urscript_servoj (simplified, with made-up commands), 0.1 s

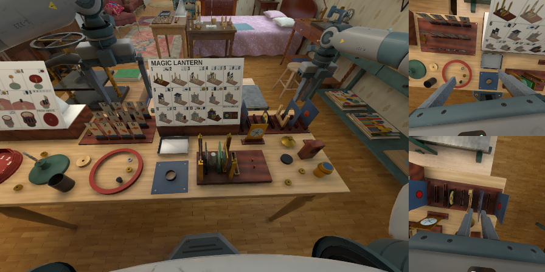R joints 105 50 -114 63 -75 84 13, 702 -516 178, -1 1 -100, -4 -100 -1, 24. L joints 105 41 -85 103 -76 101 -106, 583 218 309, 0 0 -100, 18 -98 0, 128. Torso joints 695. Base. Camera 134 -7 609, 65 -5 -76, -8 -100 0
right: servoj([1.8374, 0.8685, -1.9877, 1.0983, -1.3090, 1.4659, 0.2233])
right: rq_move(206)
left: servoj([1.8289, 0.7217, -1.4821, 1.7913, -1.3251, 1.7713, -1.8578])
left: rq_move(0)
set_torso([0.695])
set_base([0.000, 0.000, 0.0000])

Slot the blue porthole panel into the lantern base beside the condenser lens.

right: servoj([1.8037, 0.8601, -1.9865, 1.0554, -1.3209, 1.4370, 0.1907])
right: rq_move(205)
left: servoj([1.8291, 0.7223, -1.4818, 1.7921, -1.3242, 1.7717, -1.8574])
